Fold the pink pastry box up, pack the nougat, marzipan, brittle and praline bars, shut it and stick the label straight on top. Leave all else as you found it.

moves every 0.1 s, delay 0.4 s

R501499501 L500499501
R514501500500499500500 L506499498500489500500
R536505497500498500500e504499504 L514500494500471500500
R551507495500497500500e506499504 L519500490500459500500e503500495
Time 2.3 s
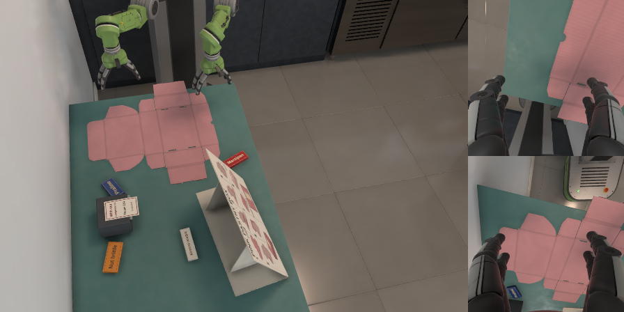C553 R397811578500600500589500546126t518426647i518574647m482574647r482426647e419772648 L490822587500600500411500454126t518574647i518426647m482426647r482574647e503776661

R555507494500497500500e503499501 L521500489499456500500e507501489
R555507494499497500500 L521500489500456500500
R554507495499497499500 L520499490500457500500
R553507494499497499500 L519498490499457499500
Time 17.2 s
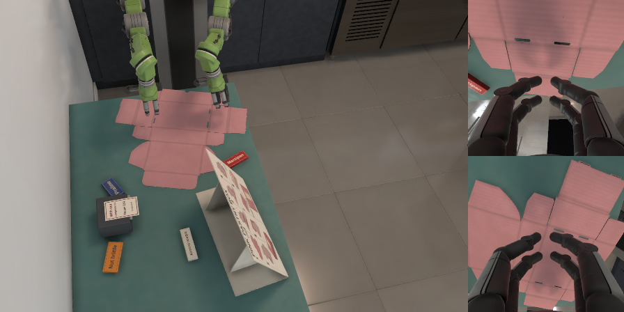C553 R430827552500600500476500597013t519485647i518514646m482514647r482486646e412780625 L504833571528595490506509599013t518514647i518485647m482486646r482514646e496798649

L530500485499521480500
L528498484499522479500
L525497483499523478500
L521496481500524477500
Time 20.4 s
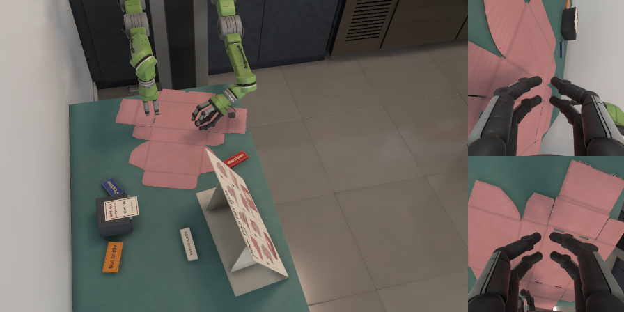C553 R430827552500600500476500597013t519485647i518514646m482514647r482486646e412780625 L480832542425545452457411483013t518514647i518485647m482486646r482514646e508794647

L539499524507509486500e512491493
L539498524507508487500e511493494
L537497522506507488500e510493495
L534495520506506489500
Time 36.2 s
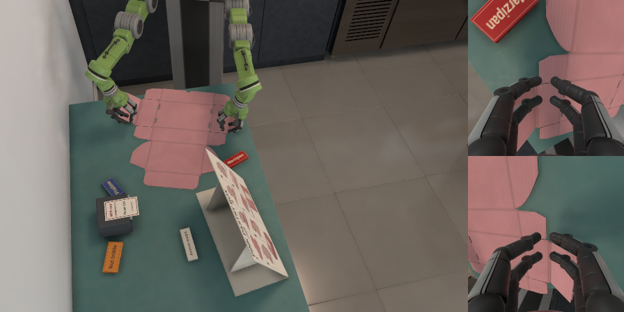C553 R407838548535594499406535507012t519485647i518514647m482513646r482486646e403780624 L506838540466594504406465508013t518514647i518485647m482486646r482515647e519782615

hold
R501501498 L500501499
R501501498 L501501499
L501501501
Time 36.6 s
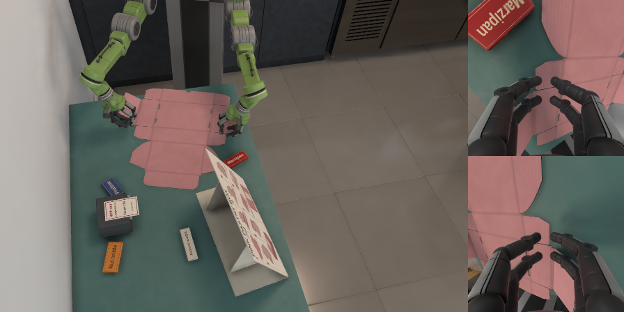C553 R407839547540591496409541507013t519485647i518514647m482514647r482486646e402781624 L506839539460592503409460507013t518514647i518485647m482486646r482515647e520782614

hold
hold
hold
R505515502 L501514501
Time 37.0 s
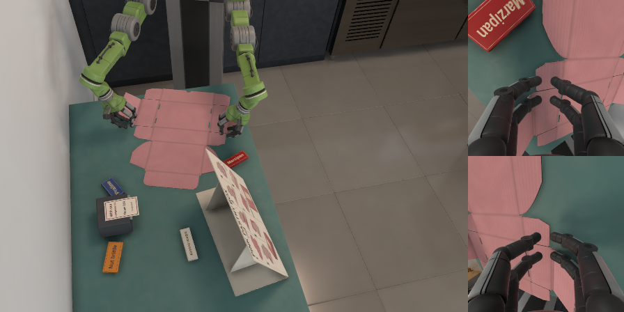C553 R407840546540591497409540507013t519485647i518514647m482515647r482486646e402781623 L506840538460592503409460507013t518514647i518485647m482486646r482515647e521782613

R509529502 L501528501
R509528502 L499528501
R507518501 L496518500499501500500
R506509502 L495509502
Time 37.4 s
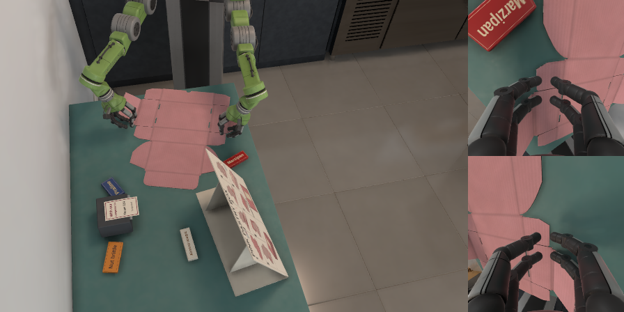C553 R407840546540591497409540507013t519485647i518514647m482515647r482486646e402781623 L506840539460592503409460507013t518514647i518485647m482486646r482515647e521782613

R505504502 L495504503500500501500
R504503502500501499500 L495503503i500497501m500498501
R505503501i500503501 L495503502m500497501
R505503501500500499500m500503502 L495503502m500497502
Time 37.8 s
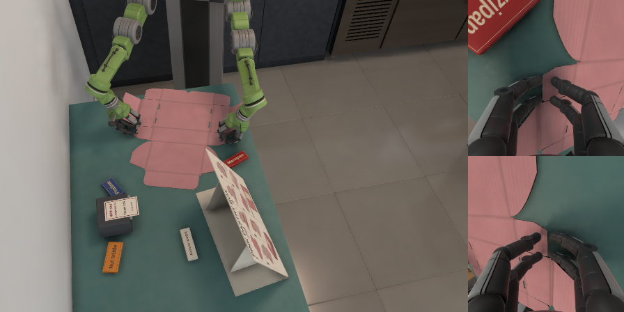C553 R410850546540591497409540507012t519485647i518513646m482513646r482486646e403785623 L506850538460591503409459508012t518514647i518487646m482487646r482515647e521786613

R505503501500500497500i500503501m500503502 L495503502500500502500i500497501
R504503501500500492500e495503497 L496504502501500508500i500498501
R502503501500500487500e491503496 L498503502502500514500i500499501m500499501
R502500501500500488500 L498500502501500512500
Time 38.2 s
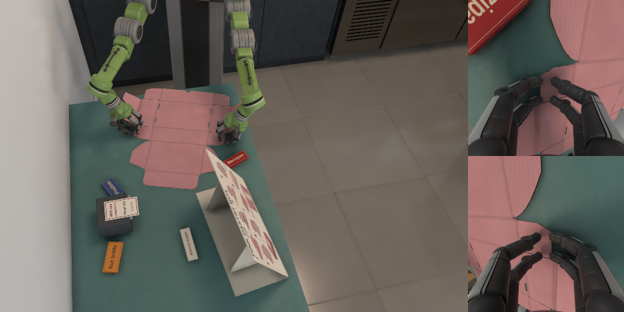C553 R412850546540591496409541508012t519485647i518513646m482513646r482486646e404786624 L504850539459591503409459508012t518514647i518487646m482487646r482515647e520786613

R504497501500500492500 L496497502501500508500i500501501
R506494501500500495500i500499500 L494495502
R507493502500500499500i500497500m500496500 L493493502500500501500i500504500m500504500
R508491502500500506500i500494499m500493499 L492491502500500494500i500507498m500506499
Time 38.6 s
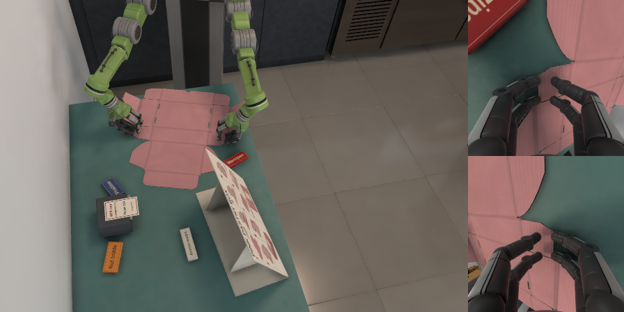C553 R412849546549587495413549507015t519485647i518516647m482516647r482486646e402786623 L504849539451587504413451508015t518514647i518483647m482484647r482515647e522786612

R511489501500500513500i500491498m500490498 L490489503499500487500i500510497m500509498
R514488501501500519500i500489497m500488497 L486488503499500481500i500512497m500511497
R516488500501500523500i500487496m500486496 L483489502499500477500i500513496m500513496
R518489500501500524500i500485495m500485495 L481490501499500476500i500515495m500514495
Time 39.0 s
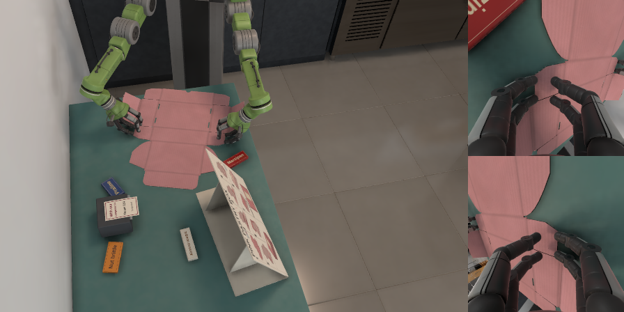C553 R413847546554584496416554507021t519485647i518522649m482522649r482486646e401785623 L503847539446584504416446507021t518514647i518478649m482478649r482515647e523785612

R520491500501500524500i500484495m500483494 L480491502499501476500i500516495m500516495
R521494500501500524500i500483495m500483494 L479493502499501476500i500517494m500517494
R519495500501500522500i500482494m500482493 L481495502499500478500i500518494m500517494
R507492500501499509500i500482494m500481493 L494493501500500491500i500518494m500517494
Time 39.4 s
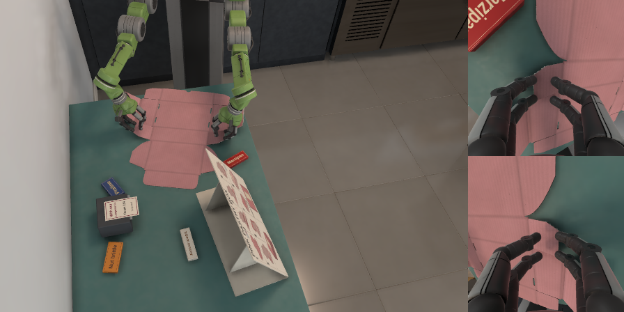C553 R416843546528596498404528508021t519485647i518523649m482523649r482486646e409783624 L500843539472596502404472508021t518514647i518478649m482478649r482515646e515784615

R493491501500499494500i500483494m500482493e492501501 L508491500501500506500i500517494m500517494
R481499501499500477500i500487495m500487495 L519499500502500523500i500513495
R475507502499500464500i500499500m500500501 L524508500502500536500i500501500m500499501
R475513503498500458500i500509503m500509504 L525515501502500542500i500491504m500491504
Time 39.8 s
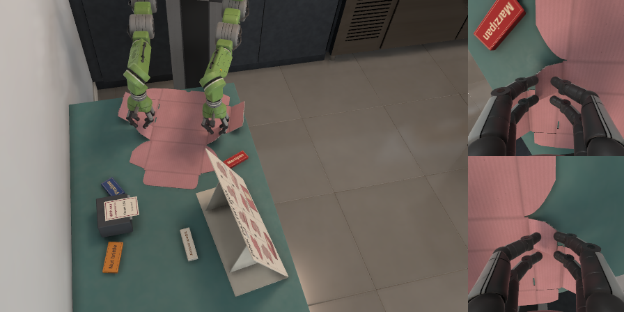C553 R421838546491600500401491509018t519485647i518519648m482519648r482486646e419779622 L495838540509600499401509508018t518514647i518481648m482481647r482515646e504781616

R477519503498500458500i500511505m500511505 L523519501502500542500i500489504m500489504
R484524502498500463500i500509503m500509503 L516523500501500537500i500491503
R493525500498501470500 L507525500501499530500m500496501
R506515500498501480500 L494516501500499520500
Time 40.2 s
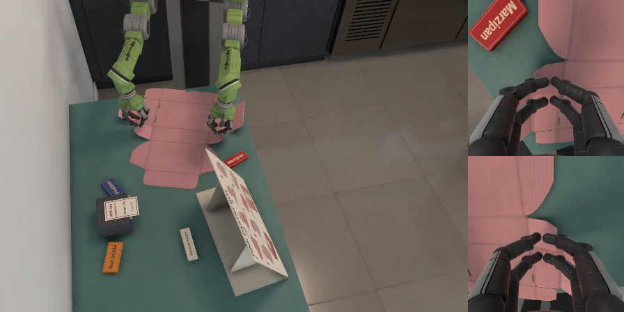C553 R415838546519598499402519508002t519485647i518503642m482503642r482486646e411780624 L501838539481598502402481508001t518514647i518497642m482497642r482515646e513781615

R516503500499500489500 L484503502500500511500
R518496499502498497500 L482496501502502503500
R513495496504496502500 L486495497504504497500
R510495492505494504500 L489495494504506495500
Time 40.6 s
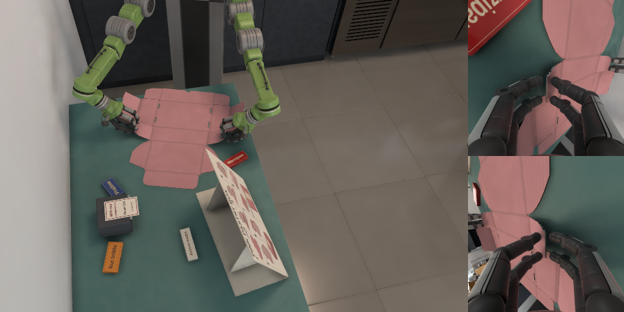C553 R410847547567574495426567506012t519485647i518514646m482514646r482486646e395783620 L506847539433574506426433506012t518514647i518487646m482486646r482515646e528782607

R509496492505494505500 L490496493504506495500
R506497496 L494497496503504497500
R502497500501499501500 L498497500
hold
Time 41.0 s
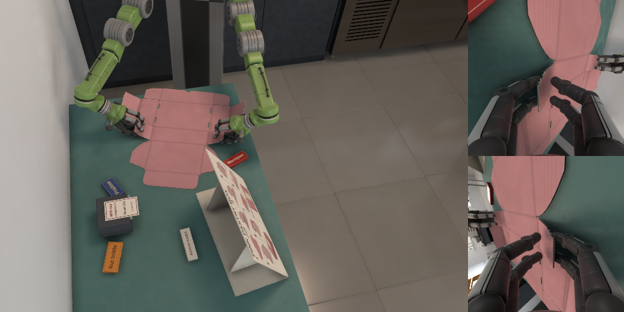C553 R417847545573569499431573505013t519485647i518514646m482514646r482486646e396782616 L499847538428569511431428506013t518514647i518486646m482486646r482515646e528780603

hold
hold
R500500501m500499500
L500499502
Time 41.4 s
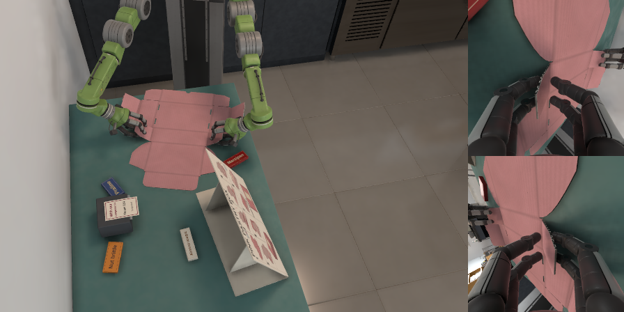C553 R419847543570571506428569505013t519485647i518514646m482515647r482486646e397778610 L496847536432571518428431507013t518514647i518486646m482485646r482515646e526776597

L500497503
hold
hold
hold
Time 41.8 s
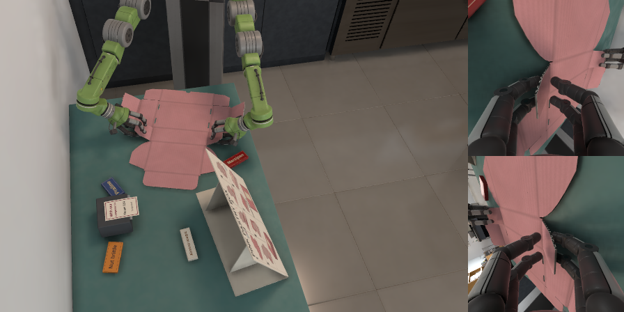C553 R419846543570571506428569505013t519485647i518514646m482515647r482486646e397778610 L497846536432572518428431507013t518514647i518486646m482485647r482515646e526776597

hold
Rt500506500i500496500m500494500r500504500 Lt500495500i500505500m500505500r500495500
R500500501499500499500m500495500e499503498 L500500502500500501500e501503500
Ri500496500m500500499r500504500 Lt500495500i500505500m500505500r500495500
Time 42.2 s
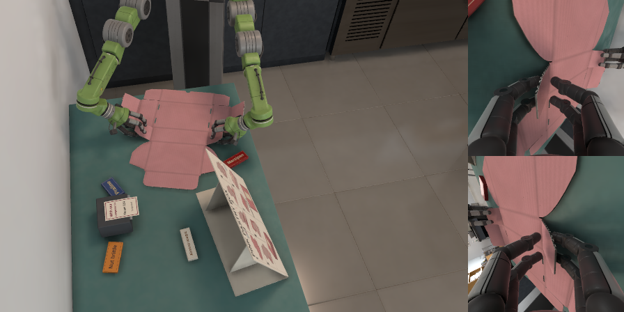C553 R419846543570572506428569505013t519485647i518514646m482515647r482486646e397778610 L497846537433572518428431507013t518514647i518486646m482485647r482515646e526776598

R499499502t500506499i500495500m500502499r500505500 L501500502500500501500t500495500i500500499m500506500r500495500
R499499501500500499500t500505500m500502500 Lt500495500i500499500m500505500r500495500
Ri500501500r500505500 L500499501500500501500t500495500m500503500r500495500
R500500501500500499500t500501500i500498499r500501500 L500500501t500496498i500508498m500508496r500494497
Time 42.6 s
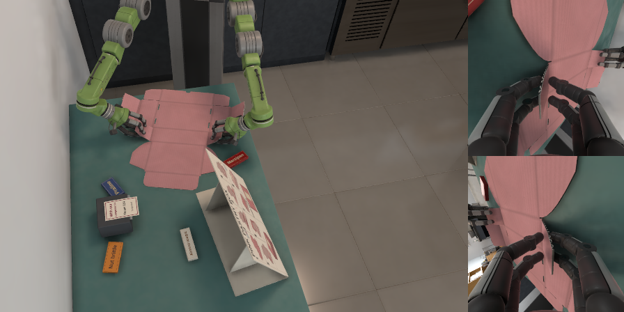C553 R419847543570571506429570505005t519490647i518512646m482512647r482489646e397779610 L497846537432571518429430507006t518510647i518489647m482488647r482511647e526776598

R500500502t500508495i500485493m500488495r500511494 L500500502500500501500t500488493i500520491m500521488r500483490
R499500502500500499500t500515491i500473486m500476488r500521487 L501499502t500481488i500530484m500532480r500473483
R499499503498499499500t500521487i500467480m500470483r500528482 L501499502498500501500t500479487i500529483m500532480r500472482
R499496505490496499500m500473485e502524517 L501496505490503503500e501501501
